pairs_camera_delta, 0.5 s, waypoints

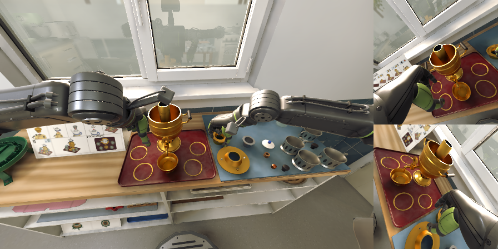R 124 60 506, 4 76 65, -65 -47 59, 29, tips 15 16 125, 15 77 125, 6 44 74, -10 40 66, -21 39 59. L -124 33 404, 10 73 68, 23 65 -73, 29, tips 15 -16 125, 15 -77 126, 6 -43 74, -10 -40 66, -22 -39 60. Base. Head -6 42. Camera 544, 0 -74 -67

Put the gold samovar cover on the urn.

R: position x=+101 y=+34 z=+28 rotation rx=-5.1 ry=+11.9 rz=+31.0 grip=+1 thumb thumb_x=+0 thumb_y=-1 thumb_z=+0 index index_x=+0 index_y=+0 index_z=+0 middle middle_x=+0 middle_y=+0 middle_z=+0 ring ring_x=+0 ring_y=+0 ring_z=+0 little little_x=+0 little_y=+0 little_z=+0 | L: position x=+163 y=+7 z=+61 rotation rx=+0.8 ry=+10.7 rz=+5.0 grip=+1 thumb thumb_x=+0 thumb_y=+0 thumb_z=+0 index index_x=+0 index_y=+0 index_z=+0 middle middle_x=+0 middle_y=+0 middle_z=+0 ring ring_x=+0 ring_y=+0 ring_z=+0 little little_x=+0 little_y=+0 little_z=+0 | base forward=+0 left=+0 turn_left=+0.0
